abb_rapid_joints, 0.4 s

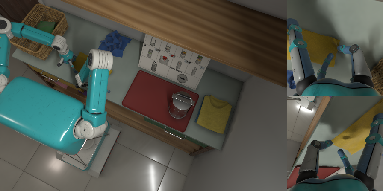R joints 130 21 -124 130 73 -43 144, 333 -82 44, 31 -4 -95, 94 -14 32, 24, tips 0 -19 123, 96 0 108, 0 19 123, -96 0 108. L joints 93 52 -92 114 -87 71 -140, 407 157 55, -1 0 -100, -78 63 0, 18, tips 0 17 122, 95 0 110, 0 -15 122, -94 0 111. Torso joints 381. Base. Camera -44 -583 1330, 31 14 -94, 40 -92 0
T_ROB_R: MoveAbsJ [130.1,21.4,-123.9,130.1,72.8,-42.6,143.9], vmax, fine, tool0;
T_ROB_R: g_MoveTo 23.9;
T_ROB_R: Set_thumb [0.0,-18.5,123.2];
T_ROB_R: Set_index [96.1,0.0,108.5];
T_ROB_R: Set_middle [0.0,18.7,123.0];
T_ROB_R: Set_ring [-96.0,0.0,108.5];
T_ROB_L: MoveAbsJ [92.6,52.0,-92.0,113.5,-87.3,71.1,-140.1], vmax, fine, tool0;
T_ROB_L: g_MoveTo 18.3;
T_ROB_L: Set_thumb [0.0,16.9,121.9];
T_ROB_L: Set_index [94.6,0.0,110.0];
T_ROB_L: Set_middle [0.0,-14.8,121.8];
T_ROB_L: Set_ring [-93.6,0.0,110.9];
Set_torso [380.8];
Set_base [0.0,0.0,0.0];

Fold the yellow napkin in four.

T_ROB_R: MoveAbsJ [133.3,26.5,-123.3,131.2,82.8,-39.7,131.9], vmax, fine, tool0;
T_ROB_R: g_MoveTo 23.7;
T_ROB_R: Set_index [95.7,0.0,108.7];
T_ROB_R: Set_middle [0.0,19.0,122.8];
T_ROB_R: Set_ring [-96.3,0.0,108.2];
T_ROB_L: MoveAbsJ [93.3,52.0,-91.3,112.2,-85.9,71.9,-128.3], vmax, fine, tool0;
T_ROB_L: g_MoveTo 23.3;
T_ROB_L: Set_thumb [0.0,18.9,122.6];
T_ROB_L: Set_index [96.5,0.0,108.8];
T_ROB_L: Set_middle [0.0,-18.2,123.1];
T_ROB_L: Set_ring [-96.6,0.0,107.9];
